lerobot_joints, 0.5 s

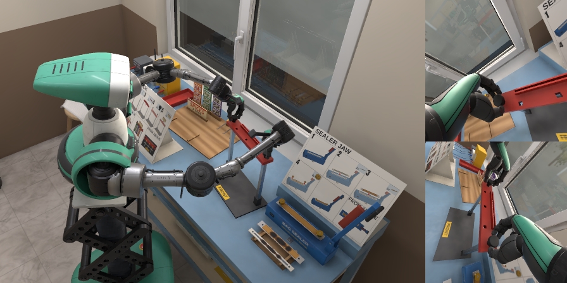R joints 90 13 -65 44 100 -81 -54, 619 -30 323, 0 0 -100, 12 99 0, 26, tips 15 26 124, 24 68 125, 6 66 125, -10 41 66, -22 39 59. L joints 86 47 -71 106 51 -103 84, 536 207 323, 0 0 -100, -82 -57 0, 25, tips 15 -25 125, 24 -65 126, 6 -65 125, -10 -40 66, -22 -39 59. Torso joints 295. Base. Camera 202 -1042 1317, 14 73 -66, 99 -15 4
{"right_j1.pos": 90.2, "right_j2.pos": 13.0, "right_j3.pos": -65.5, "right_j4.pos": 43.7, "right_j5.pos": 99.9, "right_j6.pos": -81.1, "right_j7.pos": -54.2, "right_grip.pos": 27, "right_thumb_x.pos": 15.0, "right_thumb_y.pos": 26.0, "right_thumb_z.pos": 124.2, "right_index_x.pos": 23.5, "right_index_y.pos": 68.0, "right_index_z.pos": 124.7, "right_middle_x.pos": 6.5, "right_middle_y.pos": 66.2, "right_middle_z.pos": 125.3, "right_ring_x.pos": -10.1, "right_ring_y.pos": 40.5, "right_ring_z.pos": 66.0, "right_little_x.pos": -21.6, "right_little_y.pos": 38.9, "right_little_z.pos": 59.1, "left_j1.pos": 86.3, "left_j2.pos": 47.0, "left_j3.pos": -71.3, "left_j4.pos": 106.4, "left_j5.pos": 50.5, "left_j6.pos": -103.0, "left_j7.pos": 84.0, "left_grip.pos": 26, "left_thumb_x.pos": 14.7, "left_thumb_y.pos": -25.3, "left_thumb_z.pos": 124.7, "left_index_x.pos": 24.5, "left_index_y.pos": -65.0, "left_index_z.pos": 126.3, "left_middle_x.pos": 6.1, "left_middle_y.pos": -65.2, "left_middle_z.pos": 125.4, "left_ring_x.pos": -9.7, "left_ring_y.pos": -40.1, "left_ring_z.pos": 65.6, "left_little_x.pos": -21.5, "left_little_y.pos": -39.4, "left_little_z.pos": 59.4, "t1.pos": 295.4, "forward.pos": 0.0, "left.pos": 0.0, "turn_left.pos": 0.0}

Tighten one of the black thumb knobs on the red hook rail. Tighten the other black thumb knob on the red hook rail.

{"right_j1.pos": 91.4, "right_j2.pos": 25.9, "right_j3.pos": -76.2, "right_j4.pos": 74.4, "right_j5.pos": 76.9, "right_j6.pos": -65.0, "right_j7.pos": 11.9, "right_grip.pos": 14, "right_thumb_x.pos": 16.0, "right_thumb_y.pos": 37.7, "right_thumb_z.pos": 121.3, "right_index_x.pos": 23.2, "right_index_y.pos": 63.9, "right_index_z.pos": 124.2, "right_middle_x.pos": 5.7, "right_middle_y.pos": 59.2, "right_middle_z.pos": 123.2, "right_ring_x.pos": -10.1, "right_ring_y.pos": 40.5, "right_ring_z.pos": 64.0, "right_little_x.pos": -20.9, "right_little_y.pos": 39.0, "right_little_z.pos": 57.6, "left_j1.pos": 83.1, "left_j2.pos": 59.5, "left_j3.pos": -67.7, "left_j4.pos": 108.4, "left_j5.pos": 67.4, "left_j6.pos": -73.6, "left_j7.pos": 36.3, "left_grip.pos": 8, "left_thumb_x.pos": 15.6, "left_thumb_y.pos": -42.2, "left_thumb_z.pos": 119.7, "left_index_x.pos": 22.5, "left_index_y.pos": -54.3, "left_index_z.pos": 122.9, "left_middle_x.pos": 6.0, "left_middle_y.pos": -58.3, "left_middle_z.pos": 123.0, "left_ring_x.pos": -9.7, "left_ring_y.pos": -40.2, "left_ring_z.pos": 62.6, "left_little_x.pos": -21.0, "left_little_y.pos": -39.4, "left_little_z.pos": 56.9, "t1.pos": 295.7, "forward.pos": 0.0, "left.pos": -0.1, "turn_left.pos": 0.0}
